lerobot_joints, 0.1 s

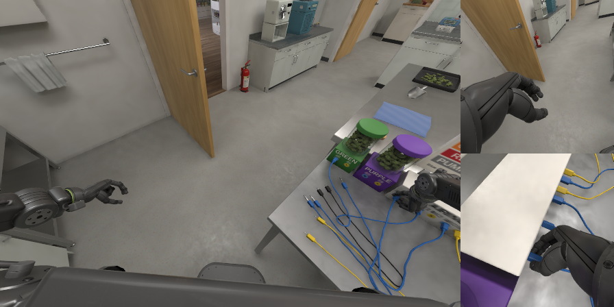R joints 68 71 -108 53 89 -46 140, 444 -672 44, 58 4 -81, -65 -57 -50, 12, tips 8 26 104, 19 49 105, 5 51 105, -8 36 47, -18 35 43. L joints 20 111 -70 123 68 3 47, 331 402 140, 3 -37 -93, -100 -8 0, 21, tips 12 -22 105, 20 -56 105, 6 -56 105, -8 -33 56, -18 -33 50. Torso joints 834. Base. Head 4 50. Camera 128 5 650, 64 4 -77, 7 -100 0
{"right_j1.pos": 68.1, "right_j2.pos": 71.0, "right_j3.pos": -107.8, "right_j4.pos": 52.7, "right_j5.pos": 89.2, "right_j6.pos": -46.1, "right_j7.pos": 140.1, "right_grip.pos": 14, "right_thumb_x.pos": 8.3, "right_thumb_y.pos": 26.0, "right_thumb_z.pos": 103.6, "right_index_x.pos": 18.5, "right_index_y.pos": 49.5, "right_index_z.pos": 105.1, "right_middle_x.pos": 5.2, "right_middle_y.pos": 50.8, "right_middle_z.pos": 104.8, "right_ring_x.pos": -8.4, "right_ring_y.pos": 35.8, "right_ring_z.pos": 47.1, "right_little_x.pos": -18.4, "right_little_y.pos": 35.0, "right_little_z.pos": 42.9, "left_j1.pos": 19.9, "left_j2.pos": 111.5, "left_j3.pos": -69.9, "left_j4.pos": 123.0, "left_j5.pos": 67.6, "left_j6.pos": 3.5, "left_j7.pos": 46.6, "left_grip.pos": 26, "left_thumb_x.pos": 12.3, "left_thumb_y.pos": -22.3, "left_thumb_z.pos": 104.5, "left_index_x.pos": 19.5, "left_index_y.pos": -55.6, "left_index_z.pos": 105.0, "left_middle_x.pos": 5.5, "left_middle_y.pos": -56.5, "left_middle_z.pos": 105.4, "left_ring_x.pos": -8.1, "left_ring_y.pos": -33.4, "left_ring_z.pos": 55.6, "left_little_x.pos": -17.9, "left_little_y.pos": -32.9, "left_little_z.pos": 49.9, "t1.pos": 834.3, "forward.pos": 0.0, "left.pos": 0.0, "turn_left.pos": 0.0, "pan.pos": 3.9, "tilt.pos": 50.0}

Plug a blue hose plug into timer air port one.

{"right_j1.pos": 71.9, "right_j2.pos": 77.7, "right_j3.pos": -107.8, "right_j4.pos": 62.2, "right_j5.pos": 83.7, "right_j6.pos": -48.5, "right_j7.pos": 143.8, "right_grip.pos": 19, "right_thumb_x.pos": 8.3, "right_thumb_y.pos": 24.0, "right_thumb_z.pos": 102.6, "right_index_x.pos": 18.5, "right_index_y.pos": 52.5, "right_index_z.pos": 105.1, "right_middle_x.pos": 4.3, "right_middle_y.pos": 52.2, "right_middle_z.pos": 103.9, "right_ring_x.pos": -8.4, "right_ring_y.pos": 36.0, "right_ring_z.pos": 46.9, "right_little_x.pos": -17.9, "right_little_y.pos": 34.2, "right_little_z.pos": 43.5, "left_j1.pos": 20.0, "left_j2.pos": 111.6, "left_j3.pos": -70.2, "left_j4.pos": 123.0, "left_j5.pos": 67.6, "left_j6.pos": 3.6, "left_j7.pos": 46.5, "left_grip.pos": 26, "left_thumb_x.pos": 12.0, "left_thumb_y.pos": -22.3, "left_thumb_z.pos": 104.7, "left_index_x.pos": 19.6, "left_index_y.pos": -56.4, "left_index_z.pos": 105.1, "left_middle_x.pos": 5.5, "left_middle_y.pos": -57.2, "left_middle_z.pos": 105.4, "left_ring_x.pos": -8.2, "left_ring_y.pos": -33.3, "left_ring_z.pos": 55.6, "left_little_x.pos": -17.4, "left_little_y.pos": -33.0, "left_little_z.pos": 49.2, "t1.pos": 834.3, "forward.pos": -0.1, "left.pos": 0.1, "turn_left.pos": 0.0, "pan.pos": 3.9, "tilt.pos": 50.0}
